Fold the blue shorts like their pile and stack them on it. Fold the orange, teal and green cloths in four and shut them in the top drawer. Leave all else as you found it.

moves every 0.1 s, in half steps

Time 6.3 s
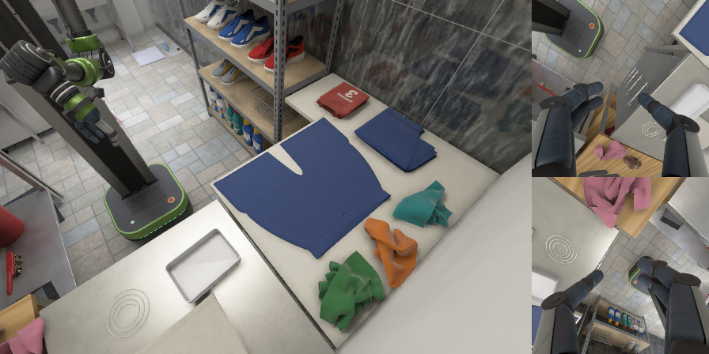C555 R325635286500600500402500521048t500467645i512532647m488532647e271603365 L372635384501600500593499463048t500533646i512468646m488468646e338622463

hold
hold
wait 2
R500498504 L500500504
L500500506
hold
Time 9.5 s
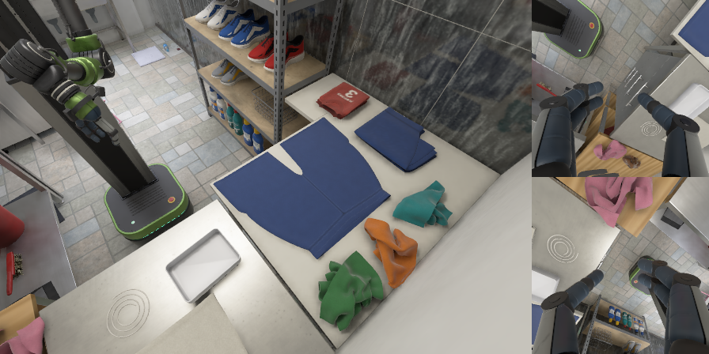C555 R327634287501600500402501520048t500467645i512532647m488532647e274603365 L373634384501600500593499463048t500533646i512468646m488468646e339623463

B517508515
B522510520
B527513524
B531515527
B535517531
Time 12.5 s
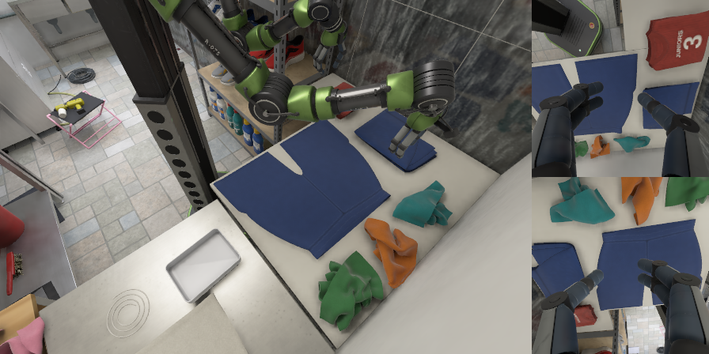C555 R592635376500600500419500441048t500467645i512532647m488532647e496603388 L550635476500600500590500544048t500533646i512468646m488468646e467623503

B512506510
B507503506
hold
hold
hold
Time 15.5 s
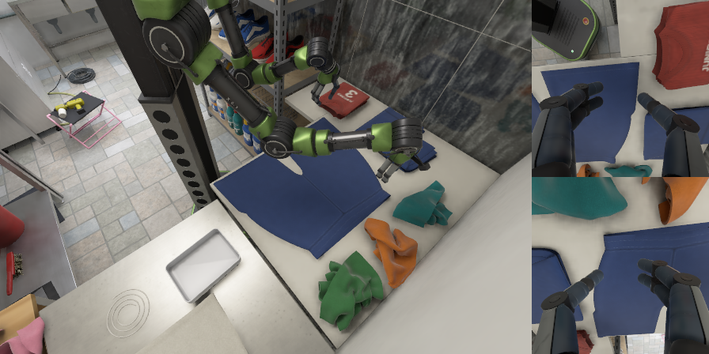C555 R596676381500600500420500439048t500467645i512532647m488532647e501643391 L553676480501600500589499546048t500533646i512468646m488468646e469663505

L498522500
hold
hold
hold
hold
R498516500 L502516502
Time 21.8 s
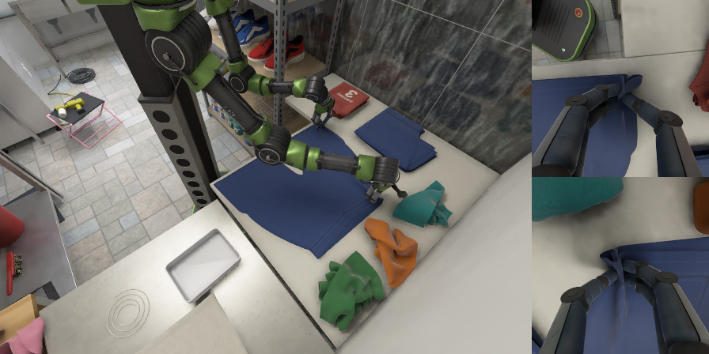C555 R594709378500600500421500439004t500489645i512510647m488510647e497651391 L554710476500600500589500546000t500510643i512494645m488494645e463668508

Rt500523487i500482491m500481491
Rt500525486i500480491m500479490
R496504503m500480491 L496502503
R496500501502500500500i500481491 L496490501
R496492501504500497500 L491472498502500498500
R494482499505500495500 L489450494505502495500
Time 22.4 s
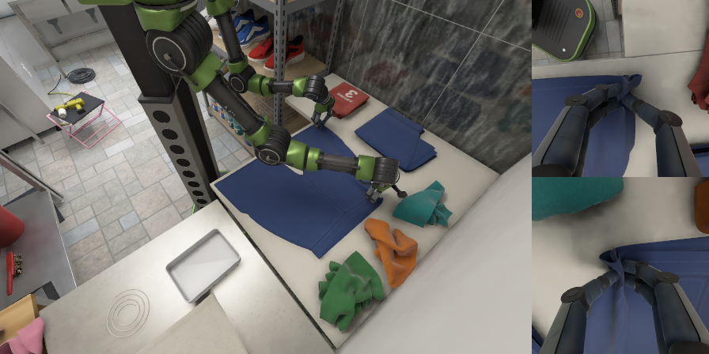C555 R594709378501600501421501439001t500491645i512510646m488509646e497651391 L553708476501600500589499546000t500510643i512494645m488495644e463669508

R491472498505500493500 L482432489507504493500
R491464496506500491500 L477424486507504493500
R491462496506500491500 L474422483506504491500
R491466496506500491500 L472426483506504491500
R491468496508500490500 L469432480508506490500
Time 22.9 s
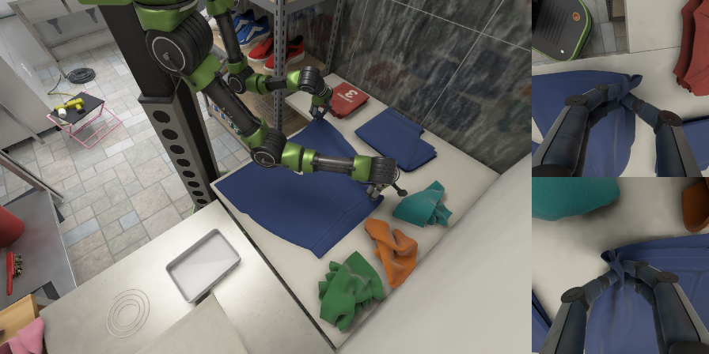C555 R593703377507600505421508439001t500491645i512509646m488509646e493653390 L549693473507600505590492544000t500510643i512494645m488495644e462669507

R491470494508500490500 L467436478509506492500
R491470494508500490500 L464438475509506492500
R489470494508500488500 L460438471508506490500
R489472494508500488500 L455440468510506490500
R486472493508500488500 L450442465510506490500
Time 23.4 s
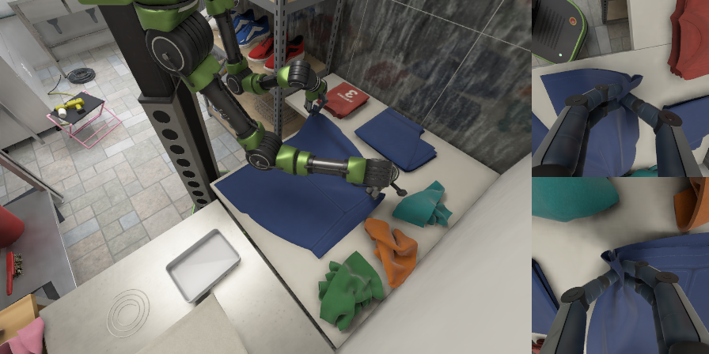C555 R591697376514599510422517439001t500491645i512509646m488509646e490655389 L542681467514598511590483539000t500509643i512494645m488495644e461668505

R486474493508500490500 L448446464510506490500
R486476493508500490500 L443448460508506490500
R486476493508500488500 L440450457508506490500
R486478491508500488500 L436452456508506490500
R484480491508500490500 L436458456509506492500
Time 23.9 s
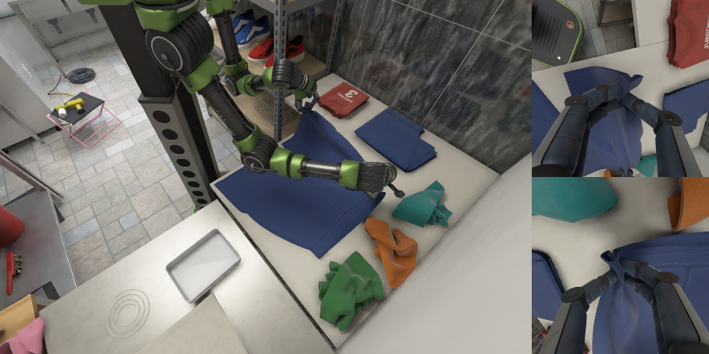C555 R589693374521597516424526441001t500491645i512509646m488509646e486657388 L532671459521596516590474534000t500509643i512494645m488495644e459668502

R486482493508500490500 L443466460507506493500
R489486494 L455474468505504495500
L472484483504502497500
L486492493
hold
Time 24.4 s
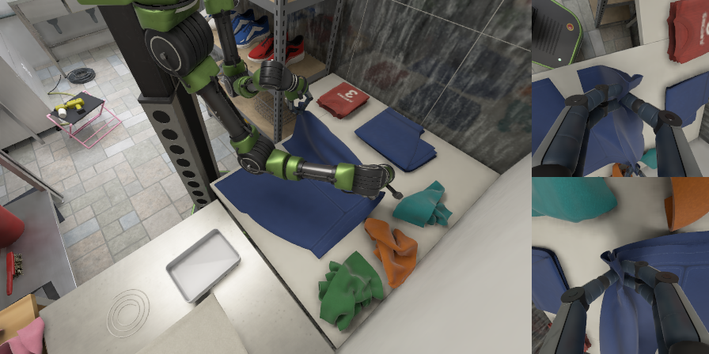C555 R588691373524595519425531442001t500491645i512509646m488509646e483658388 L525667454524595519590471531000t500509643i512494645m488495644e458668499

hold
hold
hold
hold
hold
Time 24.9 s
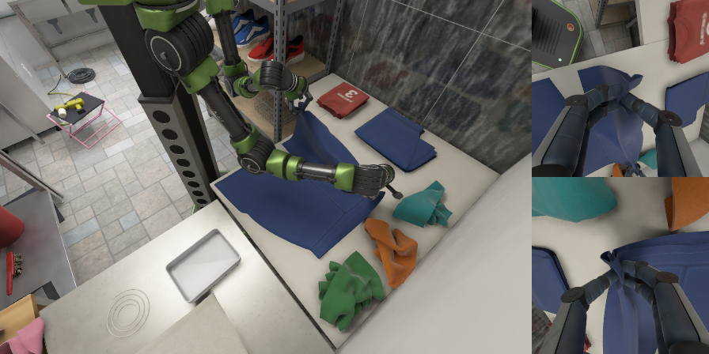C555 R588691373524595519425531442001t500491645i512509646m488509646e483658388 L525667454524595519590471531000t500509643i512494645m488495644e458668498

hold
hold
hold
hold
hold
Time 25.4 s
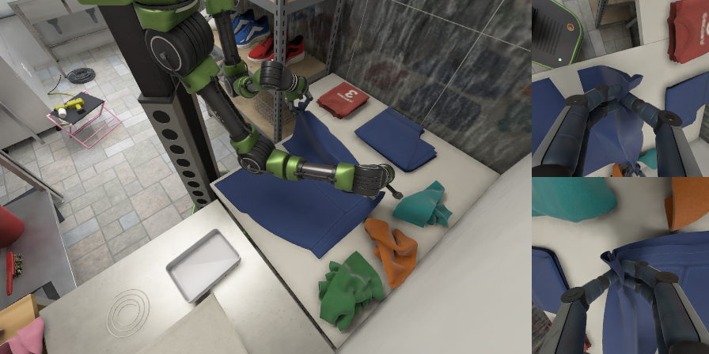C555 R588691373524595519425531442001t500491645i512509646m488509646e483658388 L525667454524595519590471531000t500509643i512494645m488495644e458668498

hold
hold
B497497500
B489491500
B478482500
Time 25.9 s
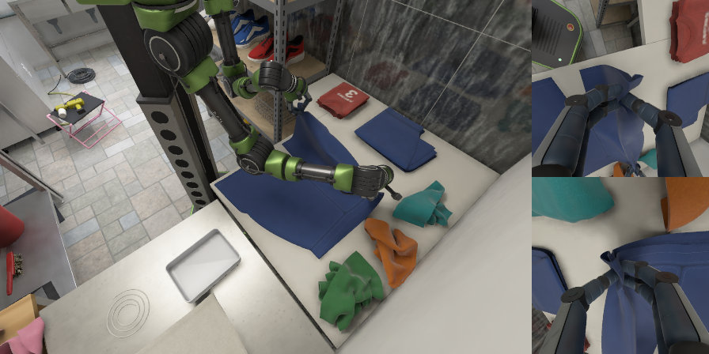C555 R586692371524595518425530441001t500491645i512509646m488509646e481658386 L523668452524595519591471531000t500509643i512494645m488495644e456668497

B468473501
B460466501
B455461500
B453459500
B453460501
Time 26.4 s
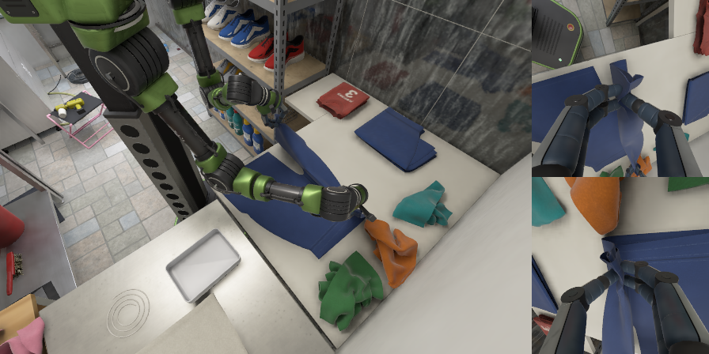C555 R561691352524595519425531441001t500491645i512509646m488509646e460659369 L498667433524595519590471531000t500509643i512494645m488495644e434668480

B456463501
B462468500
B471475500
B480483500
B491492500
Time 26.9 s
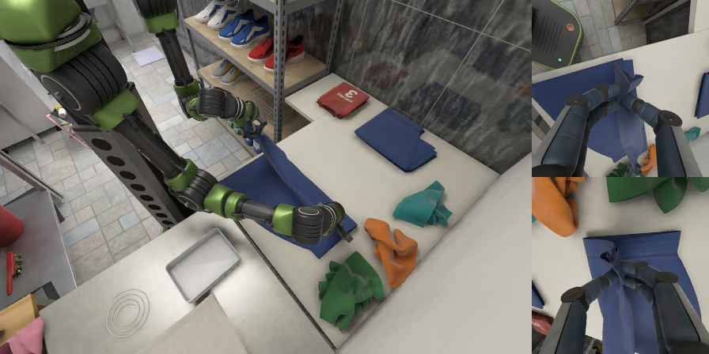C555 R544691339524595519425531441001t500491645i512509646m488509646e441658355 L481667420524595519590470531000t500509643i512494645m488495644e415668465

hold
hold
B499500500
hold
hold
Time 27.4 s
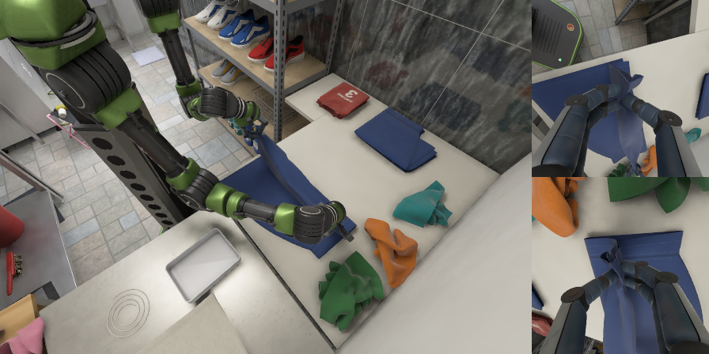C555 R545691340524595519425530441001t500491645i512509646m488509646e440658354 L482667421524595519590471532000t500509643i512494645m488495644e415668465

hold
hold
hold
hold
hold
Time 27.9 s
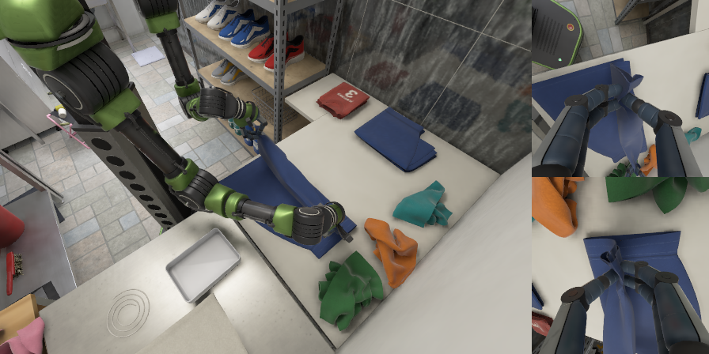C555 R545691340524595519425530441001t500491645i512509646m488509646e440658354 L482667420524595519590471532000t500509643i512494645m488495644e414668465

hold
hold
hold
hold
hold
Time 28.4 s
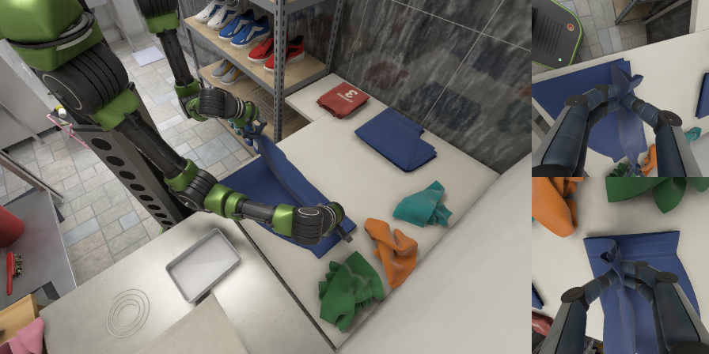C555 R544691339524595519425531441001t500491645i512509646m488509646e440658354 L482667420524595519590471531000t500509643i512494645m488495644e414668465

hold
hold
R496498501502500498500 L489504494501502496500
R494500499503500495500 L477512486503504493500
R491504496506500491500 L463522477504508489500
R489506494508502488500 L451532469503510485500
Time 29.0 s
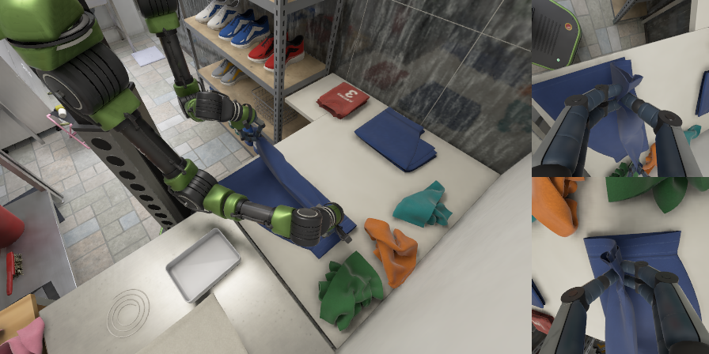C555 R544692339526594520426533442001t500491645i512509646m488509646e439659354 L479669418527594520590468530000t500509643i512494645m488495644e413668466

R488508492510502488500 L446538464505512483500
R488510492509502486500 L444544462504512481500
R488514492511500486500 L446546462504512481500
R488516492511500486500 L448550463505512483500
R488516492511500486500 L450552465505512483500
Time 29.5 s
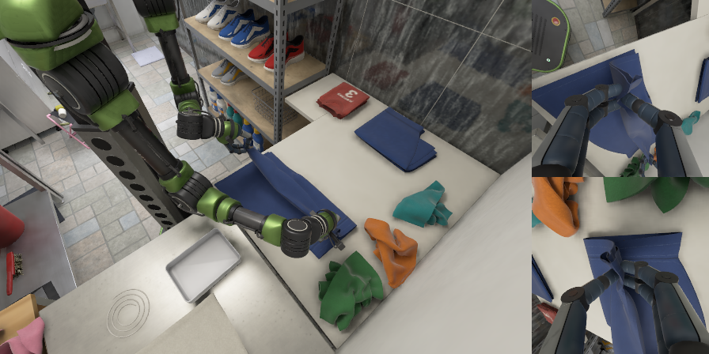C555 R542694337534590527429543445001t500491645i512508645m488509646e435661354 L469677411540589520587456521000t500509643i512494645m488495644e407669471

R489516494511500486500 L453554467505512483500
R489518494511500486500 L453556471505510483500
R489520494511500486500 L455556470505508483500
R489520494511500484500 L460560471505504485500
R489524494513500483500 L462564473505504485500
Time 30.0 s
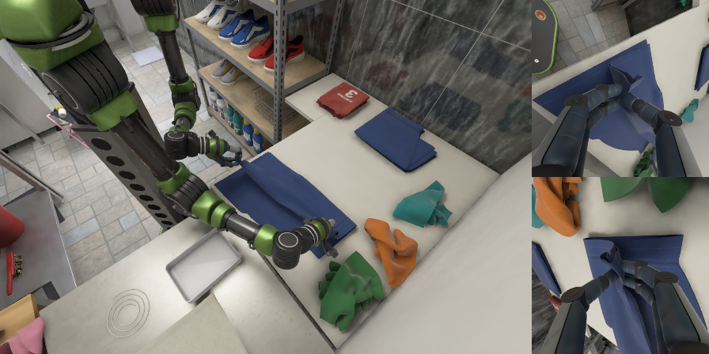C555 R541698336543584534434554449001t500491645i512508645m488509646e431662353 L461688404552583521582445514000t500509643i512494645m488495644e405670473

R489526494513500483500 L464566472504504487500
R489526494513500483500 L465566476504504487500
R489522494511502486500 L471558479504502489500
R491518496508502488500 L477548486502502491500
L486532493501500494500
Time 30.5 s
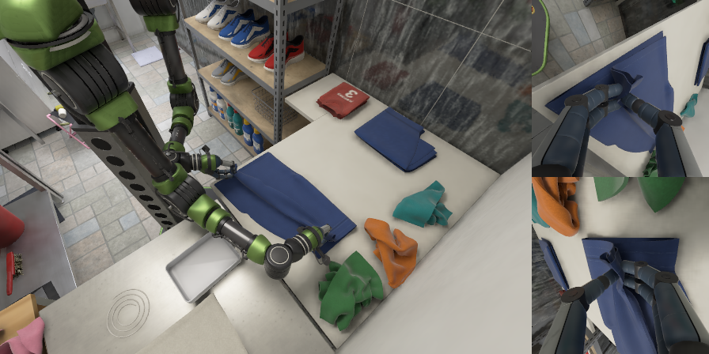C555 R539703335551576540440565454001t500491645i512508645m488508646e428663353 L456700399559578523578438511000t500509643i512495645m488495644e404669471

R496504501503500495500 L491516498
R498500502502500498500
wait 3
R498498500
hold
hold
R498498502498500502500t500521488i500485493m500483492 L498500502500502502500t500484491i500514493m500511494
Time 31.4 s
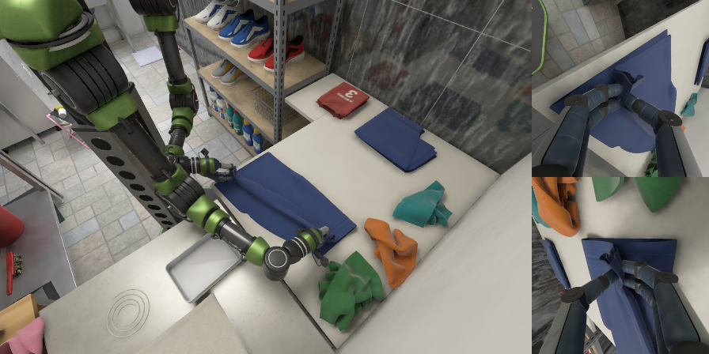C555 R539704335553575541441567455001t500491645i512508645m488508646e428663352 L455703398560577523577437511000t500509643i512495645m488495644e404669470

R498498502497500505500t500508495i500497497m500495497 L498500502498502502500t500495497i500502498m500500499
R498496500493500507500t500490500i500511501m500511500 L496500501495502505500t500511502i500486501m500485502
R496496499492500510500t500483501i500517501m500517501 L494500501493502507500t500518503i500480502m500479503
R494498499490500512500t500481502i500518502m500519501 L494500499492504510500t500520503i500479502m500479502
R491498498489500514500t500487501i500511501m500512501 L491502498490504512500t500511502i500488501m500488501
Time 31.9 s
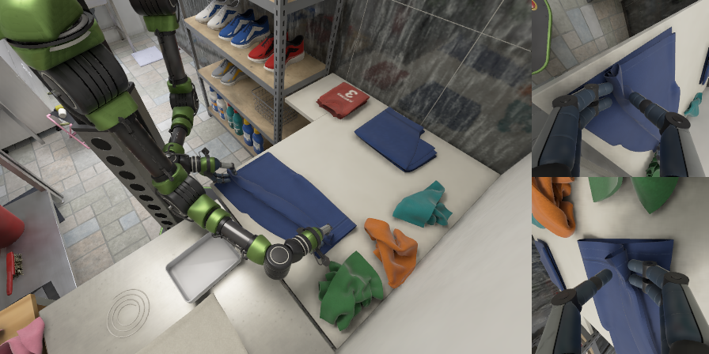C555 R538704334549579538438562452028t500477645i512522646m488522647e429663353 L454703398557580519579440511029t500524645i512478647m488478647e404670471

R491500498489500514500t500495500m500504500 L491502496490504512500m500496500
R489500496489500514500t500499500i500501500 L489502494490504512500
R489500494489500514500t500501500 L489502494490504512500t500499500i500501500
R486498493489500514500 L486502493490504512500
R482500491487500517500 L484502491491506514500
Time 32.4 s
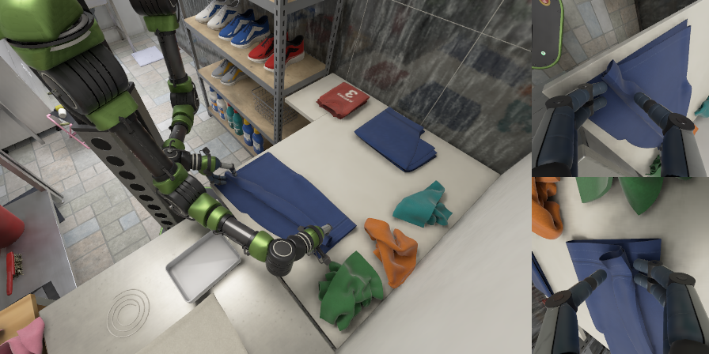C555 R536704333540586532432551448037t500472645i512526647m488526647e429663353 L452704397551585513584448513037t500528646i512474647m488474647e404670473

R477500488485500519500 L479502488489508516500
R472502483483500520500 L475504485487508517500
R467502478484500522500 L469504480487510517500
R460502475484500522500 L467504478487510517500
R458504474484500522500 L465504476487510519500
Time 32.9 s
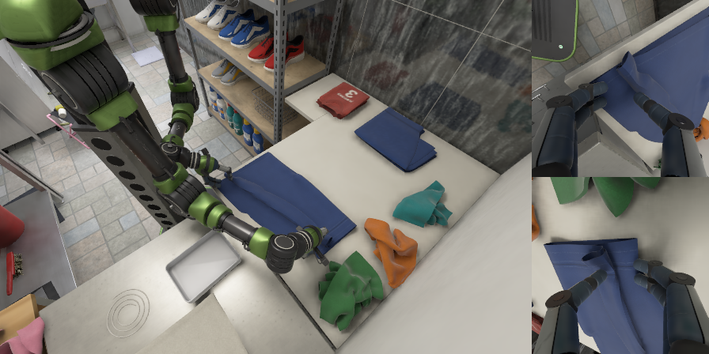C555 R531705329528593522426536443037t500473645i512526647m488526647e429663353 L448705393541591503590458512036t500527646i512474647m488474647e403670475

R458502474484500522500 L467502480487510519500
R461502477484500522500 L472502483487510519500
R468498482485502519500 L482500489489510516500
R471494487487506517500 L489496494491512516500
R473480495489512516500 L494482499493516514500
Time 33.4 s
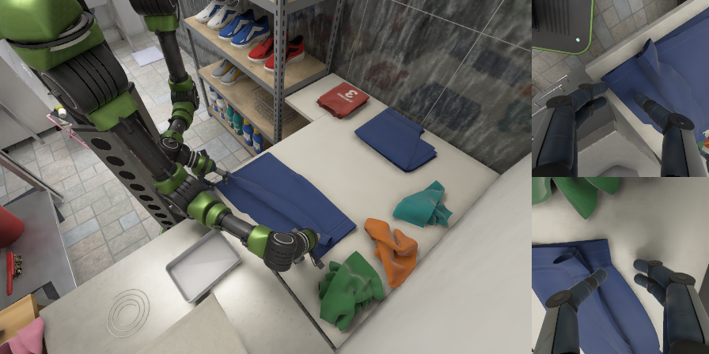C555 R524706324516598512422520441037t500473645i512526647m488526647e429663353 L443705389530595493595470508036t500527646i512474647m488474647e403670477

R474462501493516514500 L495464503496520509500
R473442509494520511500 L497444505497522507500
R472428514494520511500 L499432506499524504500
R475428517496518509500 L500434508499520504500
R481438516497514507500 L502442508499516504500
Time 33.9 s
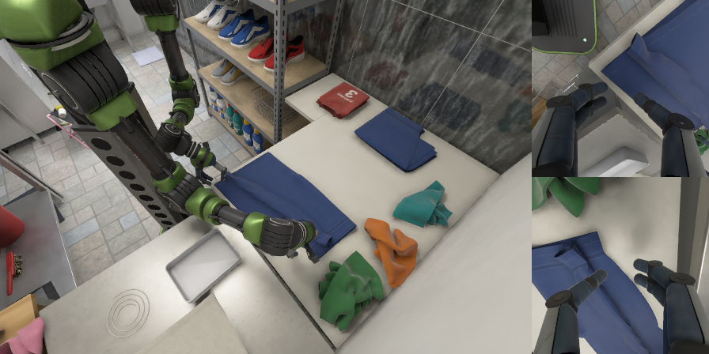C555 R519696325508599506414510450037t500473645i512526647m488526647e427664356 L442696389523596488597476495036t500527646i512474647m488474647e403670480

R488460511499510504500 L501462506498510502500
R493478505
L498492502
hold
hold
hold
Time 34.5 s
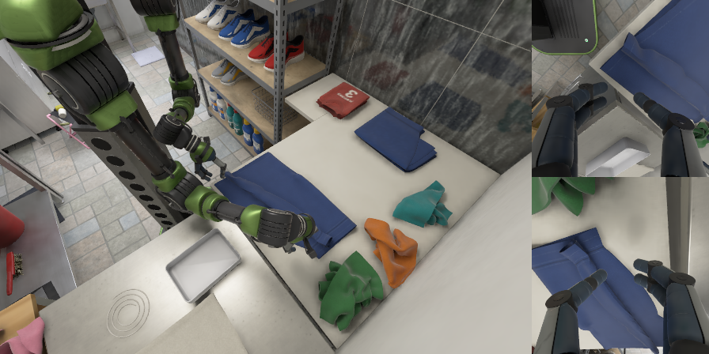C555 R517691326507600505412509454037t500473645i512526647m488526647e427664356 L442691390522597486597477490036t500527646i512474647m488474647e403670480

hold
hold
R500498502
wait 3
R505498517496498503500t500496500i500504500m500504500 L521498502499498504500t500503500i500496500m500497500
R513498534495496505500t500487500i500513500m500512500 L545498503496494509500t500512500i500488500m500488500
R523498557492492510500t500484500i500516500m500516500 L582500504491490516500t500517500i500483500m500484500
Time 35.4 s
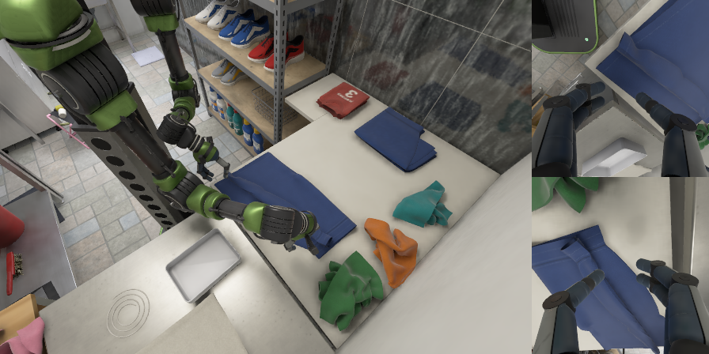C555 R518691329505600504412506453050t500466646i512533647m488533647e428664357 L446691390519597485598480492048t500533646i512468647m488468647e404670479

R531500573491490514500 L607502505488486521500
R534502581489488516500 L622504506486484523500
R534502581489488516500 L622504506486484523500
R531504575487488517500 L612506508486484523500
R530504568487488517500 L599506507486484523500m500499500
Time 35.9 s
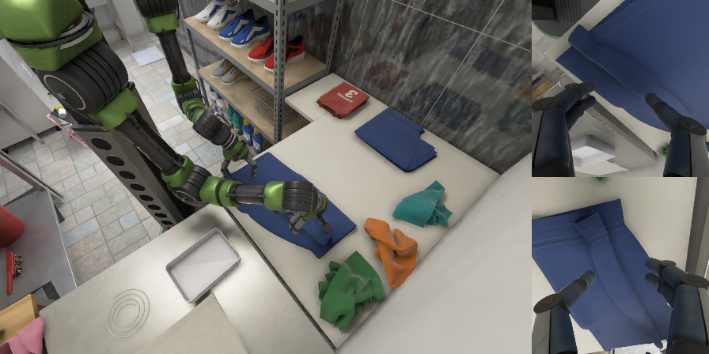C555 R525692343494600496416493446069t500456645i512542647m488542647e435662360 L469692391505597478600496504070t500544646i512457647m488458647e408670473

R526506558487486517500 L585508508484482524500
R522506549489486516500 L569510509484482524500
R518510537491488514500 L551512510486484523500
R513512526492490512500 L535516509489486518500
R510524518493494507500 L520524508
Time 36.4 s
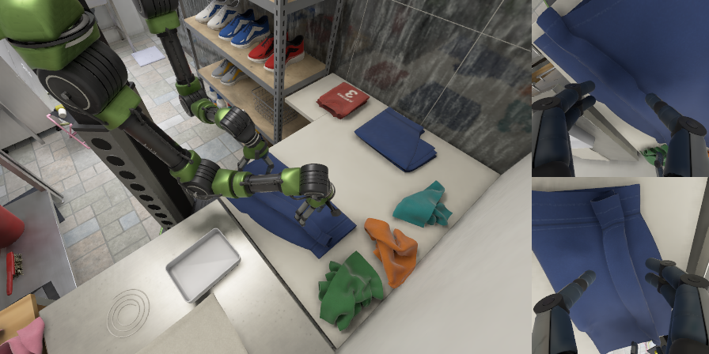C555 R529694351484598488422480440069t500456645i512542647m488542647e442659364 L481695392493595469598512514070t500544646i512457647m488457647e415668469

R509534513 L512536508
R506546509 L507546507498498502500
R503552505 L505554507
R503550504 L503552505
R501544504 L501546506
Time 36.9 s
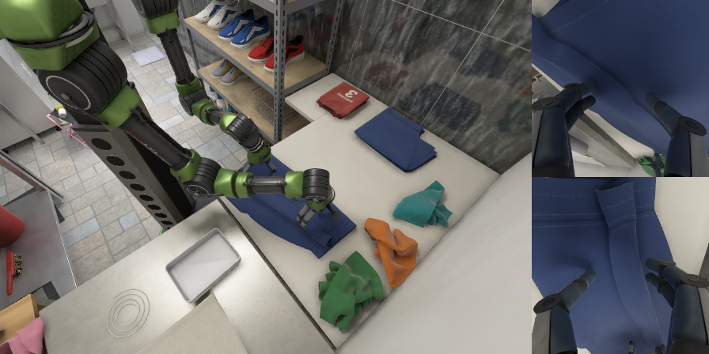C555 R530703352483598487423479440069t500456645i512542647m488542647e442659365 L482704393491594468598514515070t500544646i512457647m488457647e414669471

R498530502 L498530502
R496518501 L496518501
R491506496 L491508496
R486502491 L486502493
R480500483 L481500485
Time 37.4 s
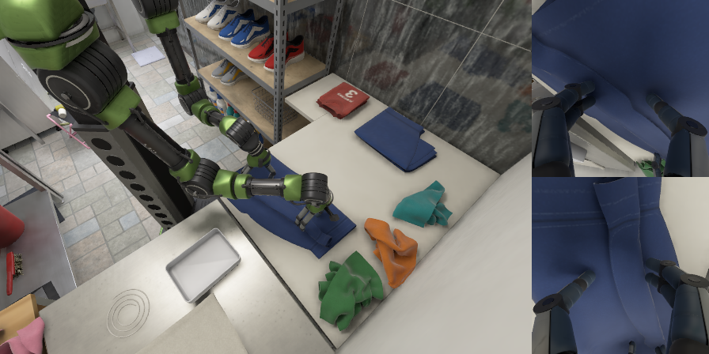C555 R530706351484598487423479440070t500456645i512542647m488542647e441660365 L481707392492594468598514515071t500545646i512457647m488457647e413669471

R475500478 L476500482t500499500
R470498473 L473500477
R467498470 L469500476t500498499
R465498466 L466500472
R463500467 L464500472
